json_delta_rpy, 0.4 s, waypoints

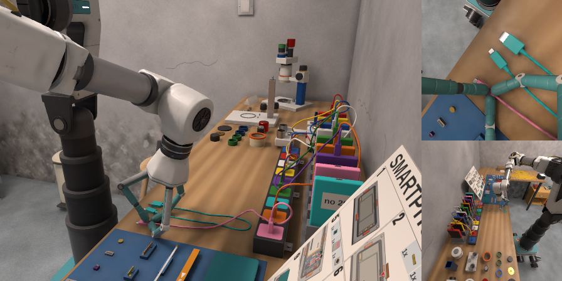R 335 -250 -18, -33 -3 -94, 94 8 -34, 7, tips 0 -12 165, 7 2 166, -10 3 166. Base. Camera 611 -766 409, -23 90 -36, 97 25 -1

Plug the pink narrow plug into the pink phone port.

{"arm": {"position": {"x": -1.8, "y": -0.9, "z": 2.4}, "rotation": {"roll": 0.0, "pitch": 0.5, "yaw": -0.1}, "grip": 0.00, "thumb": {"thumb_x": 0.0, "thumb_y": 3.6, "thumb_z": -0.1}, "index": {"index_x": -5.0, "index_y": -1.6, "index_z": -1.6}, "middle": {"middle_x": 5.9, "middle_y": -0.7, "middle_z": -1.6}}, "base": {"forward": 0.0, "left": 0.1, "turn_left": 0.0}}
